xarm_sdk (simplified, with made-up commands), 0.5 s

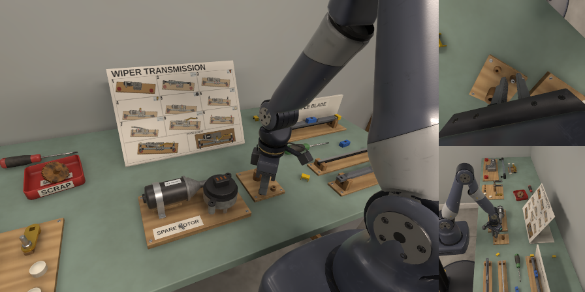R 374 23 894, 0 0 -100, -75 66 0, 20. Base. Camera -22 348 1359, 75 -35 -56, -40 -92 4
arm.set_servo_cartesian([373.9, 22.7, 894.3, 179.8, 0.0, -131.0])
arm.set_gripper_position(158)
base.move(0.0, 0.0, 0.0)

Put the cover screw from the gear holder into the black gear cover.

arm.set_servo_cartesian([373.7, 23.0, 894.1, 179.8, 0.0, -131.1])
arm.set_gripper_position(3)
